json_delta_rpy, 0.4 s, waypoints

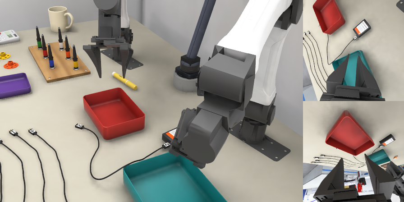R 288 -15 126, 31 38 -87, -72 69 5, 61. L 295 273 106, 1 -53 -85, -59 68 -44, 24. Camera 728 663 557, -55 -64 -54, -77 64 3

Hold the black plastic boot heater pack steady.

{"right": {"position": {"x": -23.8, "y": 66.1, "z": -8.2}, "rotation": {"roll": -16.7, "pitch": -4.9, "yaw": 41.3}}, "left": {"position": {"x": -0.6, "y": -23.0, "z": -10.4}, "rotation": {"roll": 9.4, "pitch": -0.7, "yaw": -20.2}}}
